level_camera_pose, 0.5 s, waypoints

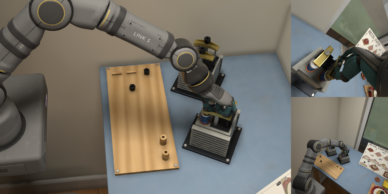R 189 932 721, 0 100 0, 92 0 -40, 8, tips 15 24 90, 16 53 92, 5 37 55. Base. Camera 1071, 0 77 64, 100 0 0
R547733430500600500592500460008t500500500i500500500m500500500 B500500500

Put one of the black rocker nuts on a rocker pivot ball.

R547729430500600500592500460008i499501500m500500505
